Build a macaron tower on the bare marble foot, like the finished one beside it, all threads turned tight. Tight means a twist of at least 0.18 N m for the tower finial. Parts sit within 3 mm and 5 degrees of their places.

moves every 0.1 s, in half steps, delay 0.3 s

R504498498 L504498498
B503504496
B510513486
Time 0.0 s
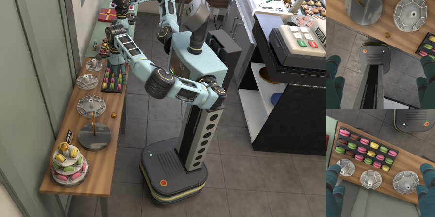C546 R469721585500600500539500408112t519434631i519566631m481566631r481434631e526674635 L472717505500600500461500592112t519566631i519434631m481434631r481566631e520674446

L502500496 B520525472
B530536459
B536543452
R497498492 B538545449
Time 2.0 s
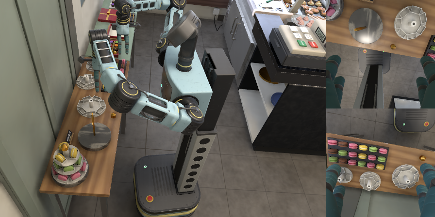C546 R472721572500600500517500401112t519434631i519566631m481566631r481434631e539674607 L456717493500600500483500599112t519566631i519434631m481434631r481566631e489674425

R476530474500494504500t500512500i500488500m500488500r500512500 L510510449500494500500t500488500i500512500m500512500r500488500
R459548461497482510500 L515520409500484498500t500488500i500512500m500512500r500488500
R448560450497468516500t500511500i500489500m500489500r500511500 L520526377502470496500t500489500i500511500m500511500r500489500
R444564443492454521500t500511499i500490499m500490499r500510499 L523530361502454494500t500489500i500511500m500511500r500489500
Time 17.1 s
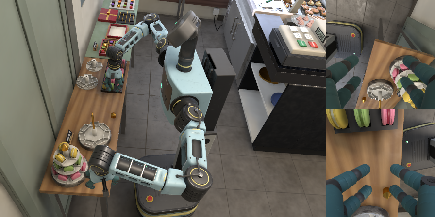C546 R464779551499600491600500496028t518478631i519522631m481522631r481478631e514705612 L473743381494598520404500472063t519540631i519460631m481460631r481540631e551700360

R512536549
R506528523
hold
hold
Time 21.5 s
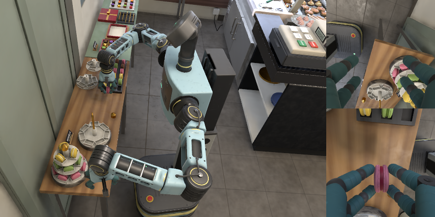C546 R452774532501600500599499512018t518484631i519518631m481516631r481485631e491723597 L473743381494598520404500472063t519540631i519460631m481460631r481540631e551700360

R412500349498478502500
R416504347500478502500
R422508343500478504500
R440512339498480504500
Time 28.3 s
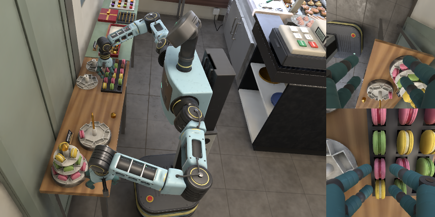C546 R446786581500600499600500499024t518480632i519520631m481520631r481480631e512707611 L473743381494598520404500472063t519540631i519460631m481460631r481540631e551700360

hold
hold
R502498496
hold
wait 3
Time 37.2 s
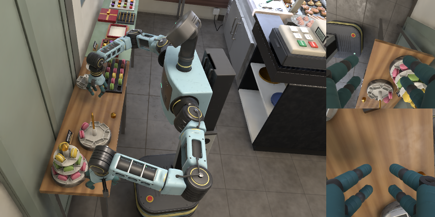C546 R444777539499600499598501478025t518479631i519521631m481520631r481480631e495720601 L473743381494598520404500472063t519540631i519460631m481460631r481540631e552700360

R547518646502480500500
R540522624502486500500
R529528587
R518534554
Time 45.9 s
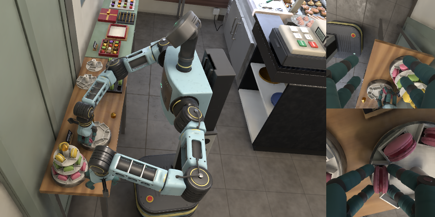C546 R442788458500600500530499595018t518484631i519517631m481517631r481483631e470729529 L473743381494598520404500472063t519540631i519460631m481460631r481540631e552700360

R498454496
R495444486
R488446477
R469460486498502500500
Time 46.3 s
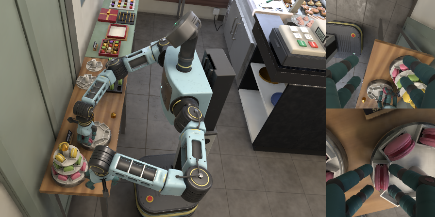C546 R441784457500600500530500595023t518481631i519520631m481519631r481481631e470728529 L473743381494598520404500472063t519540631i519460631m481460631r481540631e552700360

R451474506498504500500
R434486547500508500500
R427492587500514502500
R440496626500524502500e483512595
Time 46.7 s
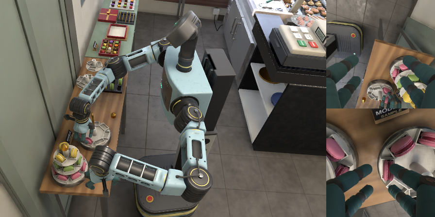C546 R437777455501600500531500595024t518480631i519520631m481520631r481480631e469723525 L473743381494598520404500472063t519540631i519460631m481460631r481540631e552700360

R460498653500534502500e488524629
R487500671500542500500
R504502679500546500500
R516502680500548498500
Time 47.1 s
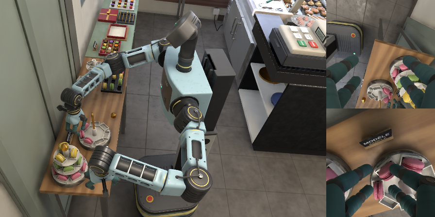C546 R427777471500600500542500591024t518480631i519520631m481520631r481480631e466724538 L473743381494598520404500472063t519540631i519460631m481460631r481540631e551700360

R522504680500550498500
R526504679502550498500
R530504679502550498500
R532504677502550498500
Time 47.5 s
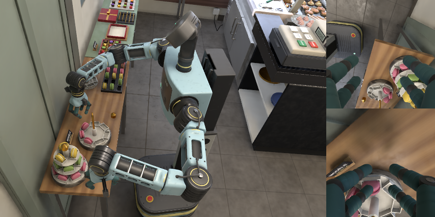C546 R427777500499600499564501577024t518480631i519520631m481520631r481480631e470727564 L473743381494598520404500472063t519540631i519460631m481460631r481540631e552701360

R534506679500552498500
R534506677500552498500
R534506677500552498500
R534506677502550498500
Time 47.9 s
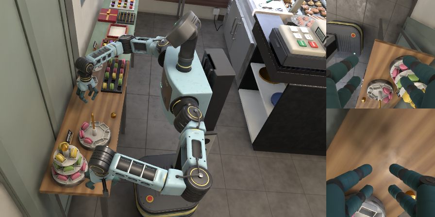C546 R432778528499600499583501556024t518480631i519520631m481520631r481480631e482726587 L473743381494598520404500472063t519540631i519460631m481460631r481540631e552701360

R534506677502550498500
R534506675502550500500
R534506675502548500500
R536506675502542500500
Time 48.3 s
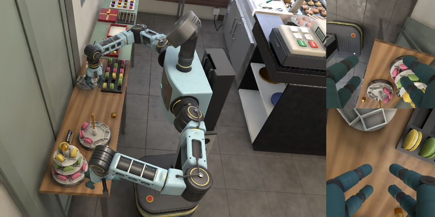C546 R437779557500600499595501531024t518480631i519520631m481520631r481480631e498718604 L473743381494598520404500472063t519540631i519460631m481460631r481540631e551701360

R535508673500534500500
R534510659500524500500
R529516639500516500500
R522524602502508500500
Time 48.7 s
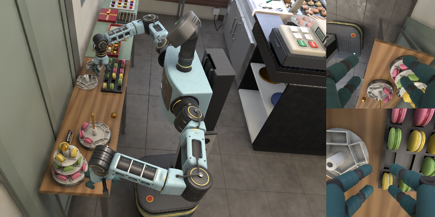C546 R442780585500600499600500506024t518480631i519520631m481520631r481480631e512706611 L473743381494598520404500472063t519540631i519460631m481460631r481540631e551701360

R515532563
R507524533
hold
hold
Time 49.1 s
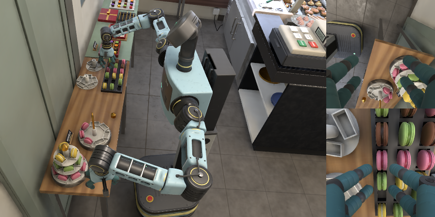C546 R446784604500600499600500499024t518480631i519520631m481520631r481480631e517701613 L473743381494598520404500472063t519540631i519460631m481460631r481540631e551701360

hold
R502500498
hold
hold
hold
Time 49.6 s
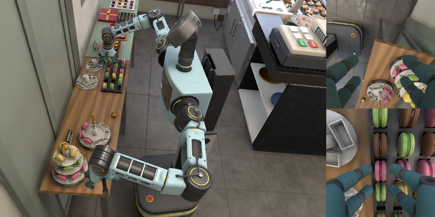C546 R446786606499600500600501499024t518480631i519520631m481520631r481480631e517701613 L473743381494598520404500472063t519540631i519460631m481460631r481540631e551701360

R502500496
hold
hold
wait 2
R502518498
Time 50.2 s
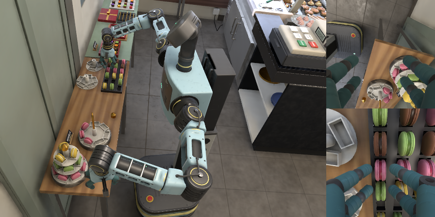C546 R446786605499600500600501499024t518480631i519520631m481520631r481480631e517702613 L473743381494598520404500472063t519540631i519460631m481460631r481540631e551701360

R500538498
R500550498500502498500
R500548500
R502532500
hold
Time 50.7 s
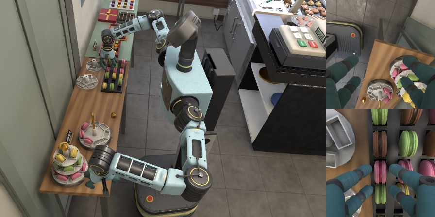C546 R446791605500600500600500499024t518480631i519520631m481520631r481480631e515704612 L473743381494598520404500472063t519540631i519460631m481460631r481540631e551701360

hold
hold
hold
hold
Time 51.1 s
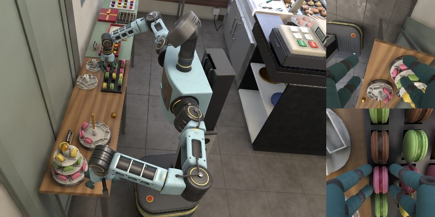C546 R446795605501600500600499498024t518480631i519520631m481520631r481480631e514706612 L473743381494598520404500472063t519540631i519460631m481460631r481540631e551701360

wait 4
R502498500t500505500i500495500m500495500r500505500
R502496500
Rt500505500i500495500m500495500r500505500
R500494500t500501499i500498499m500498499r500502499
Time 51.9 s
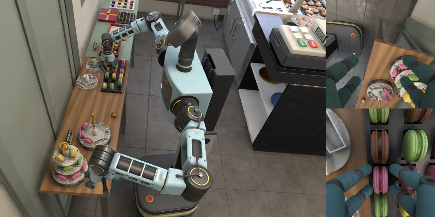C546 R446795605500600500600500498022t518481631i519520631m481519631r481481631e514706612 L473743381494598520404500472063t519540631i519460631m481460631r481540631e551701360

R500492500t500503499i500495498m500495498r500505498
R502488500
R502472498
R504454494i500496499m500496499
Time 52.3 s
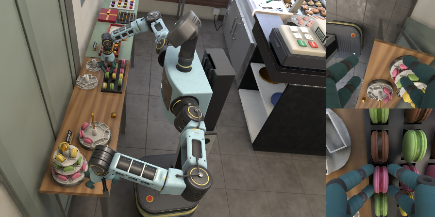C546 R446794605500600500600500498018t518484631i519517631m481517631r481483631e514705612 L473743381494598520404500472063t519540631i519460631m481460631r481540631e551701360

R510432475
R518416449500502500500
R529408412500506500500
R539410381500512500500
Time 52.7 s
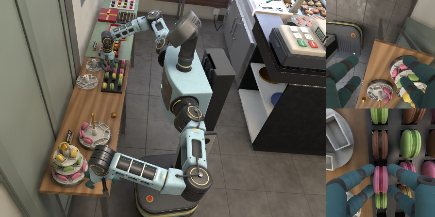C546 R446788604500600500600500498017t518484631i519517631m481517631r481483631e516703612 L473743381494598520404500472063t519540631i519460631m481460631r481540631e551701360

R545420355500520500500
R548434343498528500500
R547450335498534500500
R547464331498536498500
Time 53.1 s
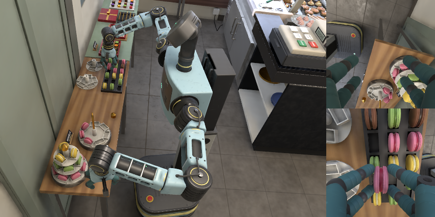C546 R451774588500600501600501493017t518484631i519517631m481517631r481483631e520697613 L473743381494598520404500472063t519540631i519460631m481460631r481540631e551700360

R546476327498538498500
R542486325498538500500e404588468
R540494325498540500500
R538500322498540500500
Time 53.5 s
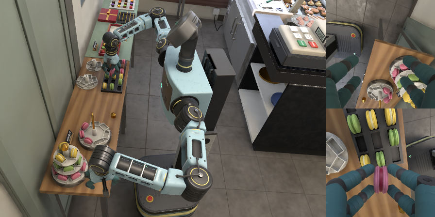C546 R459767561500600501597500474017t518484631i519517631m481517631r481483631e514702612 L473743381494598520404500472063t519540631i519460631m481460631r481540631e551700360

R538504322498538500500
R536508322498538500500
R534508324498538500500e378564362
R532512324498538500500e385530353
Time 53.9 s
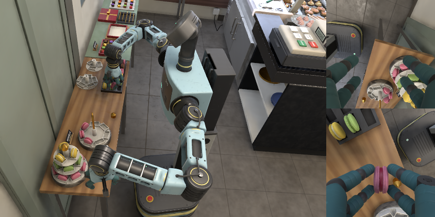C546 R465767532500600501588500453017t518484631i519517631m481517631r481483631e495719602 L473743381494598520404500472063t519540631i519460631m481460631r481540631e551700360

R528514324498538500500e396502345
R522516325498538502500e417502335
R514520325498538502500e441510331
R504522326498536502500
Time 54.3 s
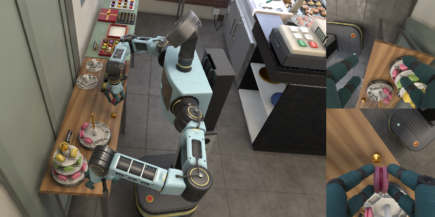C546 R469769504500600501577500436017t518484631i519517631m481517631r481483631e476728578 L473743381494598520404500472063t519540631i519460631m481460631r481540631e551700360

R481528332498532500500
R460532344498524500500
R438534375496516502500
R427534412496510502500
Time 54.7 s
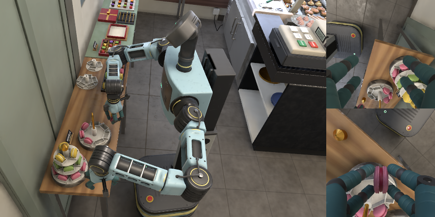C546 R470772475500600502562501422017t518484631i519517631m481517631r481483631e468729550 L473743381494598520404500472063t519540631i519460631m481460631r481540631e551700360

R429532460
R442528499
R463518515
hold
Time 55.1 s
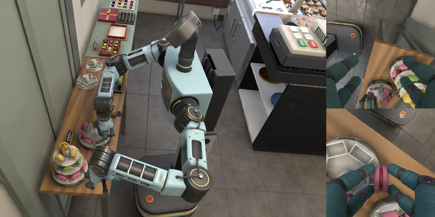C546 R460778458500600502556501417017t518484631i519517631m481517631r481483631e469728533 L473743381494598520404500472063t519540631i519460631m481460631r481540631e551700360

hold
hold
hold
hold
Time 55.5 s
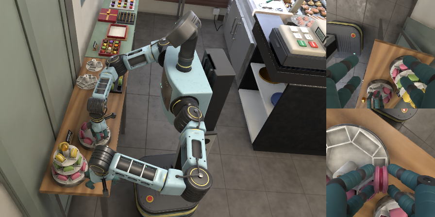C546 R455780459500600501556500417017t518484631i519517631m481517631r481483631e469729535 L473743381494598520404500472063t519540631i519460631m481460631r481540631e552700360

hold
R502500504
R502500504
R502500504
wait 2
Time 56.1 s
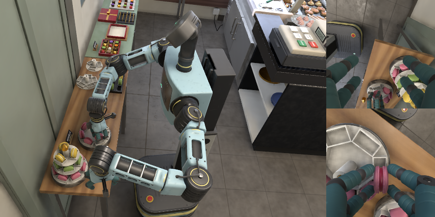C546 R455780460500600500556500417017t518484631i519517631m481517631r481483631e469729535 L473743381494598520404500472063t519540631i519460631m481460631r481540631e551700360

R502512506
R502524506
R502534506498502500500
R500534506
R502528504
R502522504
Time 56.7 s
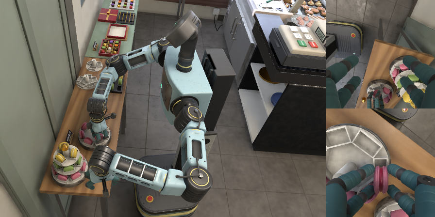C546 R455783460500600501556501417017t518484631i519517631m481517631r481483631e469730535 L473743381494598520404500472063t519540631i519460631m481460631r481540631e551700360

hold
hold
hold
hold
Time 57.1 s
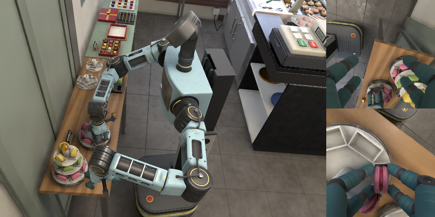C546 R455787460500600500555500417017t518484631i519517631m481517631r481483631e470732536 L473743381494598520404500472063t519540631i519460631m481460631r481540631e551700360

Rt500502499i500497499m500497499r500502499
R500496502t500501500i500499500m500499500r500501500
Rt500499500i500501500m500501500r500499500
R502492502t500496500i500503500m500503500r500497500
R504476500i500503500m500503500r500497500
R506456496r500497500
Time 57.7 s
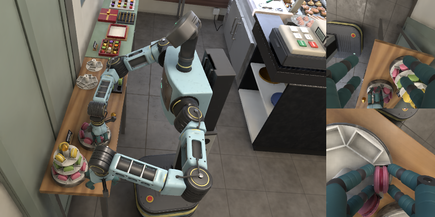C546 R455788460500600500555500417018t518484631i519518631m481518631r481483631e470732536 L473743381494598520404500472063t519540631i519460631m481460631r481540631e551700360

R513446487t500498500i500501500m500501500r500499500
R522446480t500499500
R539458489500498500500
R553472510
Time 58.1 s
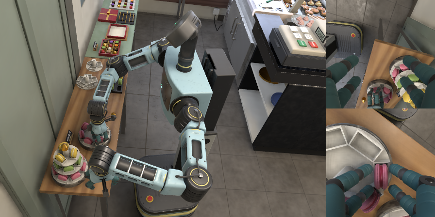C546 R455784460500600500555500417024t518480631i519521631m481521631r481480631e469730535 L473743381494598520404500472063t519540631i519460631m481460631r481540631e551700360

R570486552500494500500
R575494590500488500500
R566498628500480498500
R548500652500474498500
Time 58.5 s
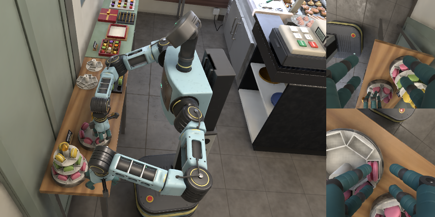C546 R461777459500600499556500417025t518480631i519521631m481521631r481480631e469729537 L473743381494598520404500472063t519540631i519460631m481460631r481540631e551700360

R527502669502468498500
R510504675502464498500
R498504676502462498500
R490504676502460498500
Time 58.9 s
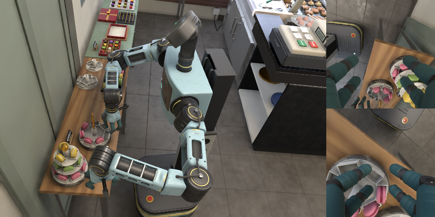C546 R471777478499600498565499424025t518480631i519521631m481521631r481480631e470731558 L473743381494598520404500472063t519540631i519460631m481460631r481540631e551700360

R486504675502460500500
R484504675504460500500
R482506675504462500500
R480504675502462500500
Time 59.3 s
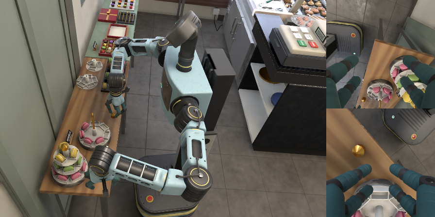C546 R470777506500600498579499439025t518480631i519521631m481521631r481480631e481725586 L473743381494598520404500472063t519540631i519460631m481460631r481540631e552700360

R478506675502462500500
R478504673502460500500
R478504673502460500500
R478504673502460500500
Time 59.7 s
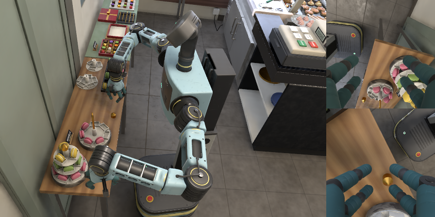C546 R467778534500600499590500457025t518480631i519521631m481521631r481480631e501713606 L473743381494598520404500472063t519540631i519460631m481460631r481540631e551700360

R476504673502462500500
R476506673502464502500e573458512
R477508671502468502500
R477508669502474502500
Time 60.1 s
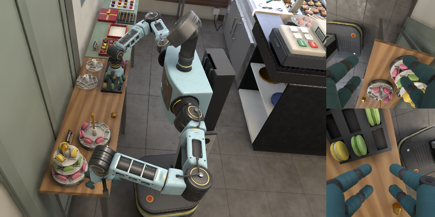C546 R463779562500600499598499478025t518480631i519521631m481521631r481480631e518702613 L473743381494598520404500472063t519540631i519460631m481460631r481540631e551700360

R480512655502480500500
R482516633
R488526595
R493532560
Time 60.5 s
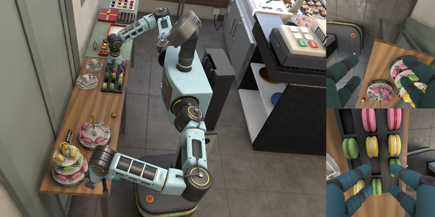C546 R459781589500600499600500495025t518480631i519521631m481521631r481480631e526697614 L473743381494598520404500472063t519540631i519460631m481460631r481540631e551700360

R498526528502498502500
hold
hold
hold
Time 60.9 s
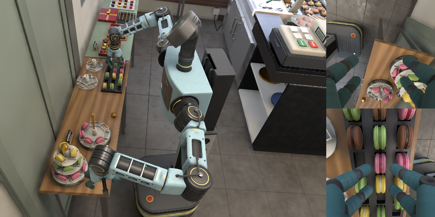C546 R457785605501600499600499499025t518480631i519521631m481521631r481480631e526698614 L473743381494598520404500472063t519540631i519460631m481460631r481540631e551700360

hold
hold
hold
R500500496
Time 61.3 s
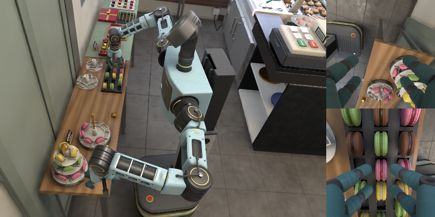C546 R457786605500600500600500499025t518480631i519521631m481521631r481480631e525698614 L473743381494598520404500472063t519540631i519460631m481460631r481540631e551700360

hold
hold
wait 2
R504520500
R506538500500500498500
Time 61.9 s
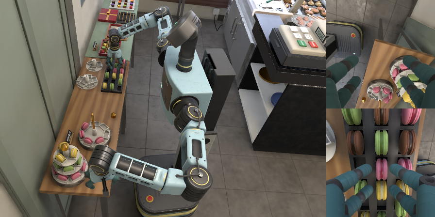C546 R456786605500600500600500499025t518480631i519521631m481521631r481480631e525698614 L473743381494598520404500472063t519540631i519460631m481460631r481540631e551700360

R506550500
R504546500
R502532500
hold
hold
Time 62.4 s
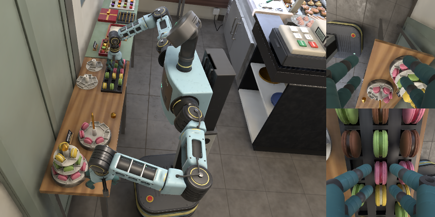C546 R457792605501600500600499499025t518480631i519521631m481521631r481480631e523700614 L473743381494598520404500472063t519540631i519460631m481460631r481540631e551700360

hold
hold
R502498500t500505500i500494500m500494500r500505500
hold
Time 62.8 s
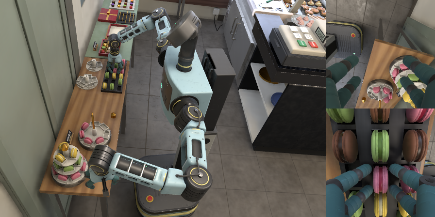C546 R457795605501600500600499499025t518480631i519521631m481521631r481480631e522700613 L473743381494598520404500472063t519540631i519460631m481460631r481540631e551700360

R502496500t500505500m500494500r500505500
R502494500t500501499i500498499m500498499r500501499
R502492500t500503499i500495498m500495498r500505498
R502488500
R502474498
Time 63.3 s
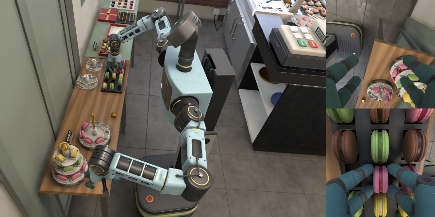C546 R457795605501600500600499499018t518483632i519518632m481517632r481483632e522700613 L473743381494598520404500472063t519540631i519460631m481460631r481540631e551700360

R500454494r500504499
R498430480500498500500
R495414458500494500500
R488412419500480500500
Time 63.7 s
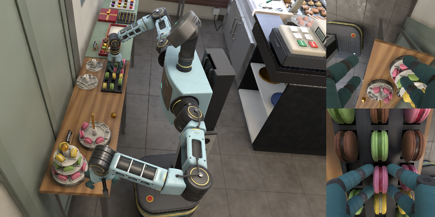C546 R457792605501600500600499499017t518483631i519517631m481516631r481483631e523699614 L473743381494598520404500472063t519540631i519460631m481460631r481540631e551700360

R483420386500464500500
R482440366500446500500
R481458360500434500500
R483474358500428500500
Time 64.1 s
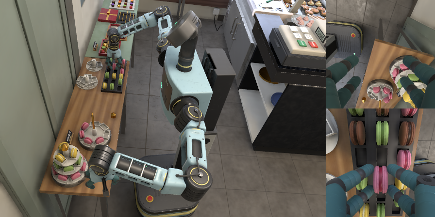C546 R456779597500600500600500505017t518483631i519517631m481516631r481483631e525697614 L473743381494598520404500472063t519540631i519460631m481460631r481540631e551700360

R485486358498426500500
R487494359498426500500
R485500360498426500500e408548469
R485502360498426500500
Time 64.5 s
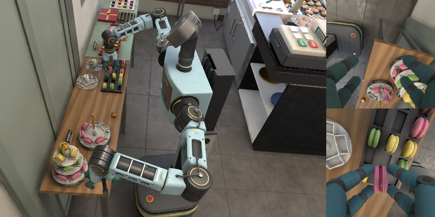C546 R452772575500600501592499540017t518483631i519517631m481516631r481483631e515703612 L473743381494598520404500472063t519540631i519460631m481460631r481540631e551700360

R485504360500426502500
R487506361500426502500
R487508359498426502500
R487510359498426500500
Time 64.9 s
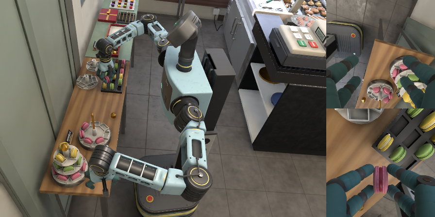C546 R450772552500600500568499574017t518483631i519517631m481516631r481483631e500711606 L473743381494598520404500472063t519540631i519460631m481460631r481540631e551700360

R487510359498426500500
R487514357498428500500
R488516353498430502500
R488520347498442502500
